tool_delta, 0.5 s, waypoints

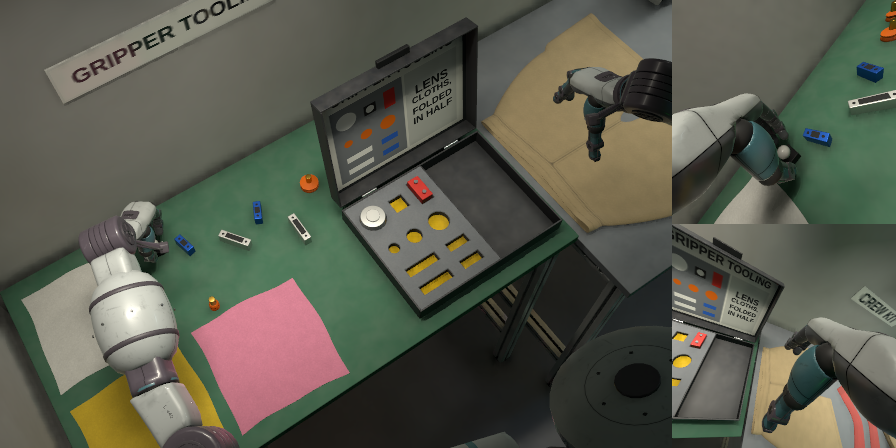R 416 1162 866, 0 100 0, -27 0 96, 119, tips 21 -14 152, 30 130 154, 6 130 155. L -468 1447 779, 0 100 0, 5 0 -100, 46, tips 21 -25 153, 30 -92 154, 6 -91 154. Base. Camera 1490, -4 87 49, 100 4 0

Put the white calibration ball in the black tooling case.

R500500500 L500500501500500500486t500492500i500506500m500508500
